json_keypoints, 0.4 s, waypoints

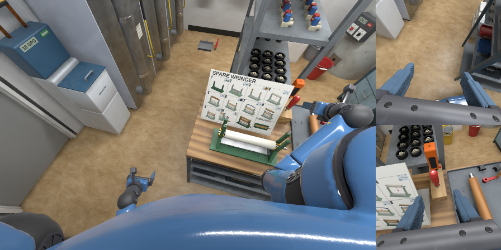R 428 -634 1126, 66 -30 -69, -41 -91 0, 60. L 335 193 822, 66 -13 -74, -27 -96 -7, 94. Base. Camera 98 -11 1682, 50 -8 -86, -16 -99 0
{"right": {"points": [349.3, -598.5, 1209.4, 444.4, -598.1, 1126.2, 411.8, -670.6, 1126.5]}, "left": {"points": [255.5, 208.4, 910.9, 319.1, 138.4, 817.6, 349.9, 247.8, 826.2]}, "base": [0.0, 0.0, 0.000]}

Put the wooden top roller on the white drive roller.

{"right": {"points": [314.6, -703.8, 1121.9, 409.8, -703.1, 1038.8, 377.2, -775.6, 1038.9]}, "left": {"points": [255.0, 208.3, 911.1, 318.8, 138.3, 817.8, 349.5, 247.8, 826.4]}}
